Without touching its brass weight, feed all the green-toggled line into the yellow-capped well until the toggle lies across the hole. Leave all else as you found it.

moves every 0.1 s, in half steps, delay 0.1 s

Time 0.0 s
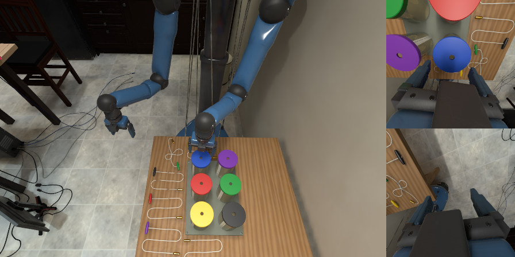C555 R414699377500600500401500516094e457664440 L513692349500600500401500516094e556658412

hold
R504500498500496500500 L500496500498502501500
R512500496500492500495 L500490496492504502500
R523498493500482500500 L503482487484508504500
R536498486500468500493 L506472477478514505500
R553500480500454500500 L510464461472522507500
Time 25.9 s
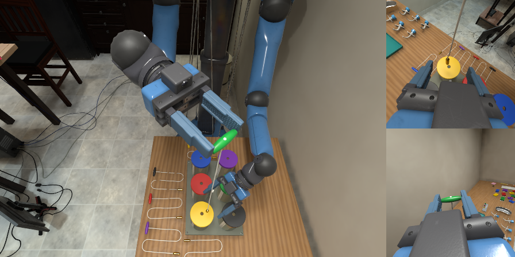C555 R512554282567509426426500433049e474608379 L519674287431562462451500587084e572646388

hold
hold
hold
hold
hold
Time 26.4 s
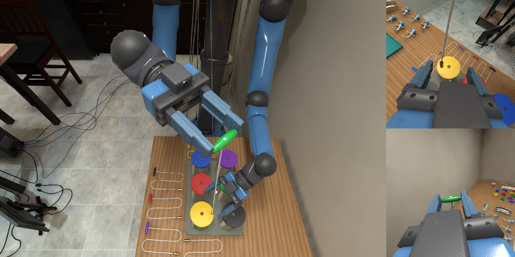C555 R512554282567509426426500433049e474608379 L519674287431562462451500587084e572646388

L501486502
L501472502
L500466500
L497466499
L486476494
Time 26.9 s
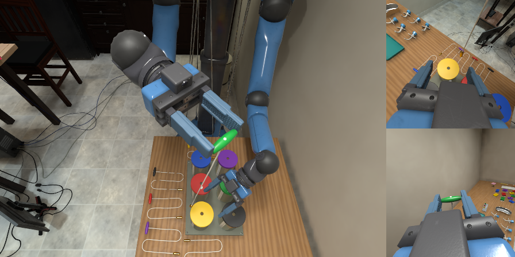C555 R512554282567509426426500433049e474608379 L519668287431562462451500587084e572646387

L472486485500500500494
L460492478
L454496476500500500472
L461500480
L472500485
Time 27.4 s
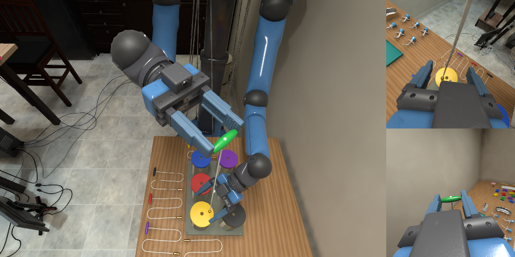C555 R512554281567509426426500433049e474608379 L510666282431562462452500588077e567640382

L486498494
hold
hold
L501500502500500500460
L500500500500500500460
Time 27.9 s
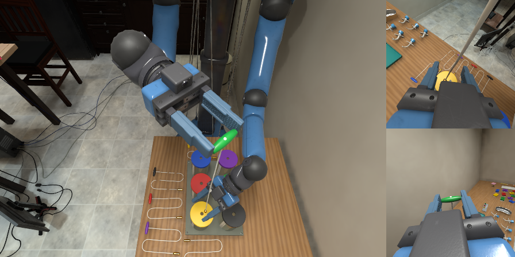C555 R513554282567509426426500433049e474608379 L507665280431562462451500587049e565638380

L500500500500500500460
L500498500500500500472
hold
hold
hold
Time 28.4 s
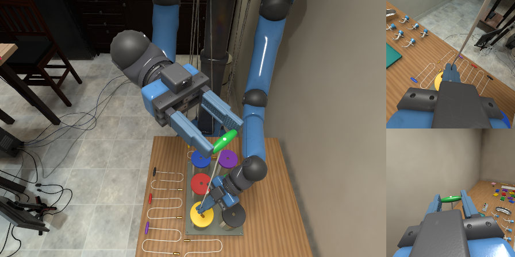C555 R512554282567509426426500433049e474608379 L507665280431562462451500587001e565637380

hold
hold
hold
hold
hold
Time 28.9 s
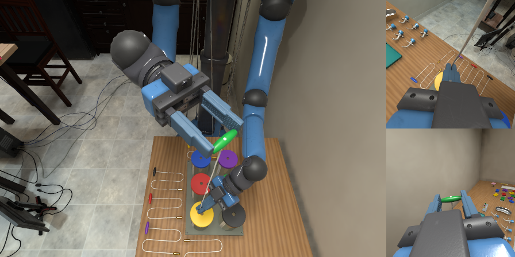C555 R512554282567509426426500433049e474608379 L507665280431562462451500587001e565637380

hold
hold
hold
hold
hold
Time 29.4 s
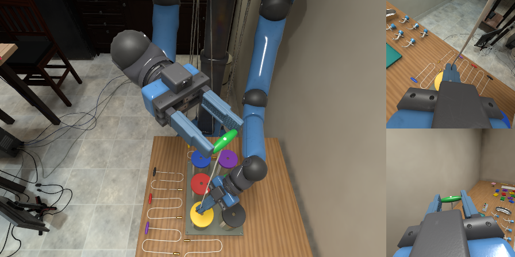C555 R512554282567509426426500433049e474608379 L507665280431562462451500587001e565637380

L501506502
L501514502
L501516502
L500514500
L500508500
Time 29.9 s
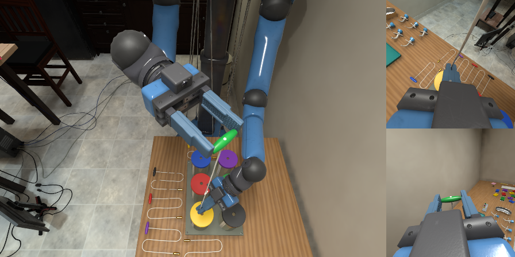C555 R512554282567509426426500433049e474608379 L507668280431562462452500587001e565638380

hold
hold
hold
hold
hold
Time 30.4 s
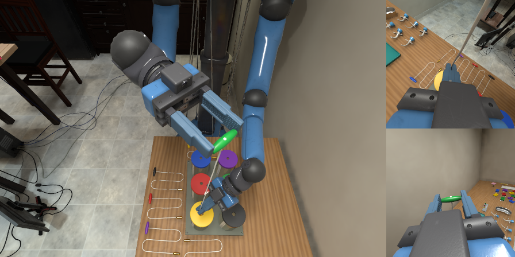C555 R512554282567509426426500433049e474608379 L507669280431562462451500587001e565638381

hold
hold
hold
hold
hold
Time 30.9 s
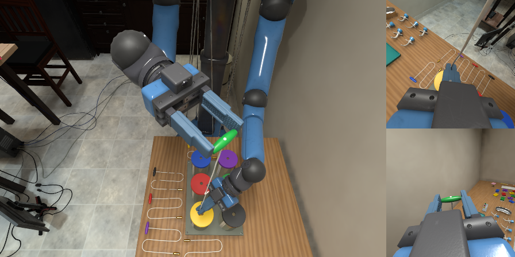C555 R512554282567509426426500433049e474608379 L507669280431562462451500587001e565638381

hold
hold
hold
hold
hold
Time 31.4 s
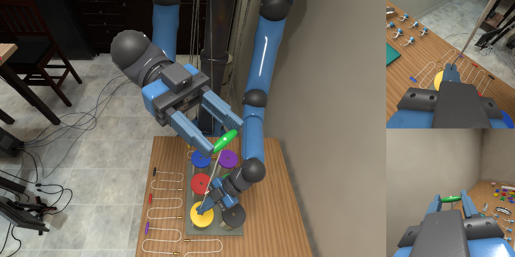C555 R512554282567509426426500433049e474608379 L507669280431562462451500587001e565638381

L499506503
L501512502
L501516502
L500516500
L500510500
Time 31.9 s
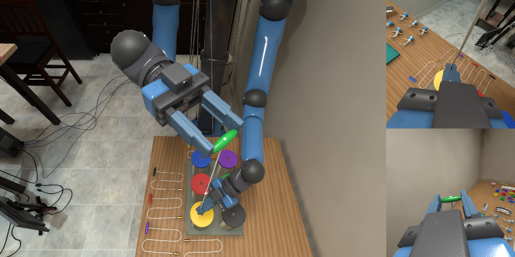C555 R512554282567509426426500433049e474608379 L507672280431562462452500587001e565638381

hold
hold
hold
hold
hold
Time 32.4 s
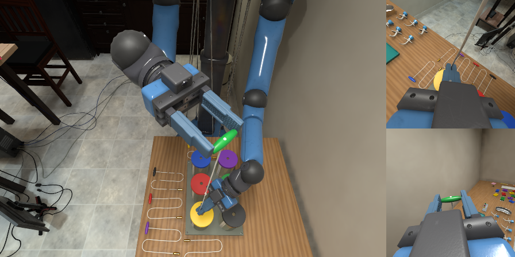C555 R512554282567509426426500433049e474608379 L507673280431562462451500587001e565638381

hold
hold
hold
hold
hold
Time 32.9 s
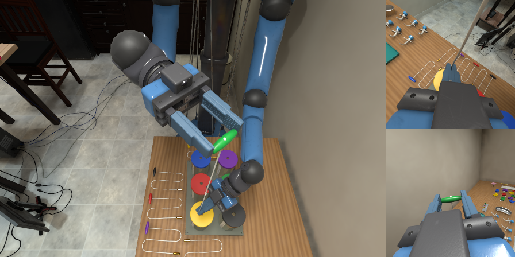C555 R512554282567509426426500433049e474608379 L507673280431562462451500587001e565638381

hold
L501500502
R500502500 L504502503
R500504500 L506504504
L507504505
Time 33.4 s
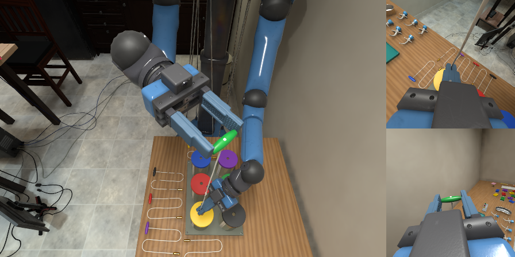C555 R512555281567509426426500433049e474608379 L508673281431562462451500587001e566639381

R499502503 L511502508
R499504503 L512504510
R500504500 L511504508
R500504500 L510504506
R500504500 L507506505
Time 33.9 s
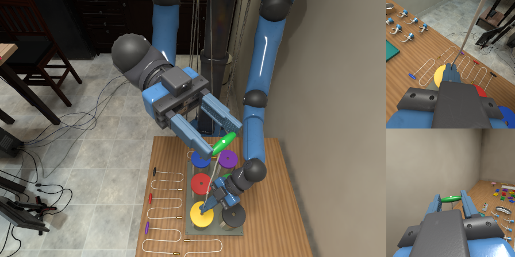C555 R512556281567509426426500433049e473609379 L510674282431562462451500587001e567641383

R501506502 L504506503
R501510502 L503510501
R498514501 L501514502
R498518501 L500518500
R501518502 L500516500
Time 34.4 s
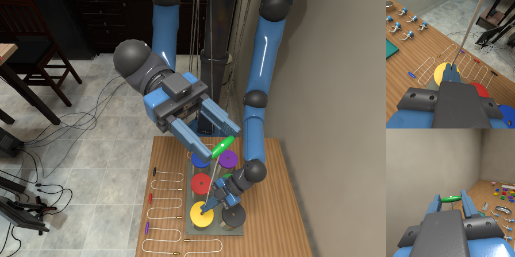C555 R512559281567509426426500433049e473611380 L511678283431562462451500587001e568642384

R501518502 L500516500
R501516502 L501518502500500500525
R500510500 L500510500
hold
hold
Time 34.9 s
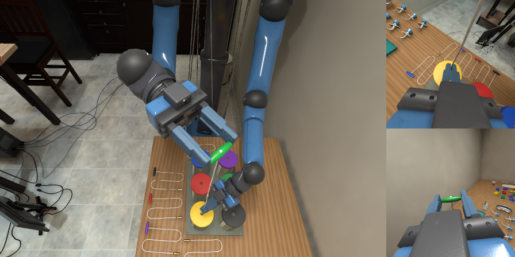C555 R512563281567509426426500433049e473615381 L511682283431562462451500587002e568642384

hold
hold
R501502502
R501526502 L497498499
R501554502 L494498496
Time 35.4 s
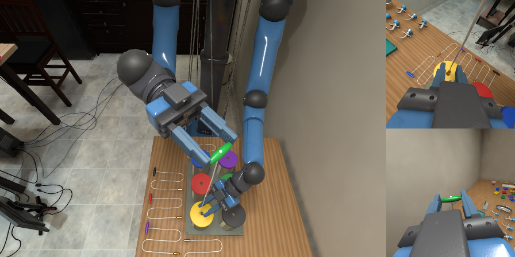C555 R512564281567509426426500433049e473615381 L511682283431562462451500587026e568642384

R500578500 L488498495
R500594500 L487498493
R498600501 L487496493
R501596502 L488494495500500500490
R501576502 L491496496
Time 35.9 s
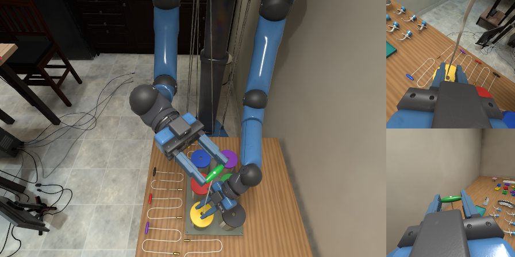C555 R512588281567509426426500433049e474628389 L508681281431562462451500587026e566639382

R501552502 L494498496
R500526500
hold
L500498500
L500498500500498500484
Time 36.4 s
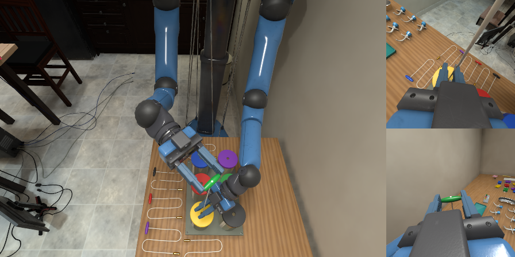C555 R512598281567509426426500433049e474634393 L507681280431562462452500587016e565638380

hold
hold
hold
hold
hold
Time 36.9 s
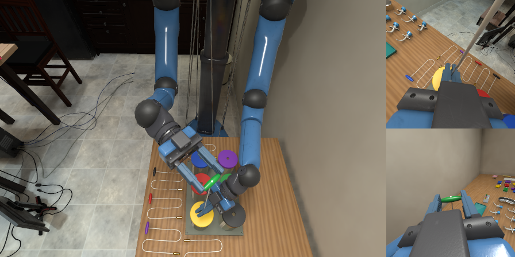C555 R512598281567509426426500433049e474634393 L507681280432562461451500587004e565638381

hold
hold
R501498502
hold
hold
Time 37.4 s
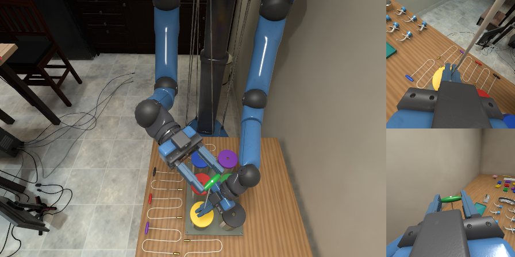C555 R512598281567509426426500433049e474634393 L507681280432562461451500587004e565638381

hold
hold
R499518503 L501520502
R499538503 L501540502
R500544500 L500548500
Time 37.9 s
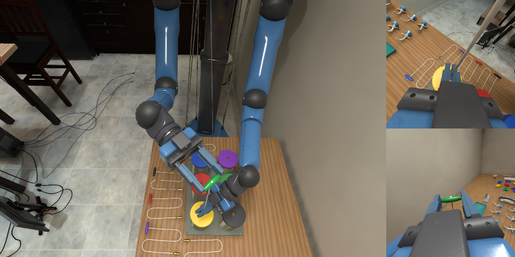C555 R512601282567509426426500433049e474635394 L507684280431562462451500587004e565638380

R500540500 L500544500500500500524
R500524500 L501528502
hold
hold
hold
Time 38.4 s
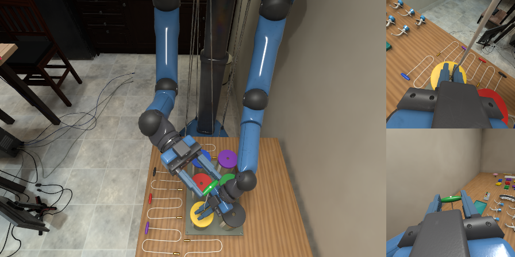C555 R512608281567509426426500433049e474638397 L507691280431562462451500587019e565636379

hold
L498494501
L498478501
L500462500500500500488
R501500502 L500452500
